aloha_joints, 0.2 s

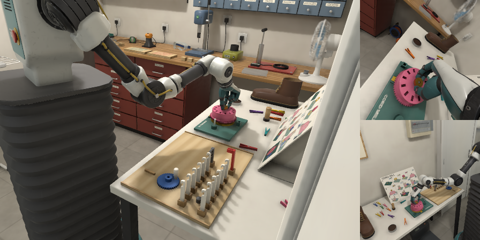R joints 34 5 74 12 -71 -12, 618 -247 90, 0 1 -100, 98 18 0, 18, tips 15 30 124, 24 63 125, 5 64 125, -10 40 61, -21 40 55. Torso joints 459. Base. Camera -257 -880 535, 62 65 -45, 74 -67 5
[0.586, 0.083, 1.288, 0.207, -1.242, -0.203, 0.19, 0.015, 0.030, 0.124, 0.024, 0.063, 0.125, 0.005, 0.064, 0.125, -0.010, 0.040, 0.061, -0.021, 0.040, 0.055, 0.459, 0.000, 0.000, 0.000]

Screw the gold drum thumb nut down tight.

[0.559, 0.005, 1.296, -0.087, -1.219, 0.144, 0.03, 0.019, 0.059, 0.112, 0.021, 0.047, 0.119, 0.005, 0.049, 0.118, -0.010, 0.040, 0.060, -0.021, 0.040, 0.055, 0.459, 0.000, 0.000, 0.000]
